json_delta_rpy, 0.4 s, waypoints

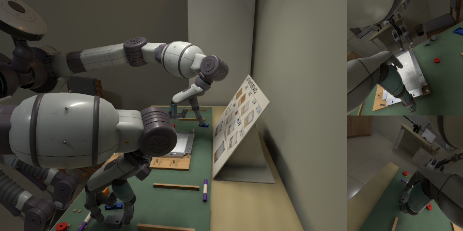R 698 -451 820, 0 -1 -100, -100 0 0, 27, tips 21 25 153, 22 91 155, 8 54 93. L 819 28 882, -1 3 -100, 99 13 -1, 86, tips 21 14 152, 21 -130 153, 8 -54 93. Base. Camera 933 -871 1242, -16 93 -34, 99 16 -4

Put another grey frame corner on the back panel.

{"right": {"position": {"x": -0.1, "y": -0.1, "z": -6.2}, "rotation": {"roll": 0.5, "pitch": -0.1, "yaw": -0.5}, "thumb": {"thumb_x": 0.2, "thumb_y": 0.8, "thumb_z": 0.0}, "index": {"index_x": 0.0, "index_y": 0.2, "index_z": 0.0}, "middle": {"middle_x": -0.1, "middle_y": 0.2, "middle_z": -0.5}}, "left": {"position": {"x": 0.1, "y": -0.3, "z": 0.1}, "rotation": {"roll": 0.0, "pitch": 0.1, "yaw": -0.2}, "thumb": {"thumb_x": 0.0, "thumb_y": 0.0, "thumb_z": 0.8}, "index": {"index_x": -0.2, "index_y": 0.2, "index_z": -0.1}, "middle": {"middle_x": 0.0, "middle_y": 0.2, "middle_z": -1.1}}, "base": {"forward": -0.2, "left": -0.3, "turn_left": 0.0}}
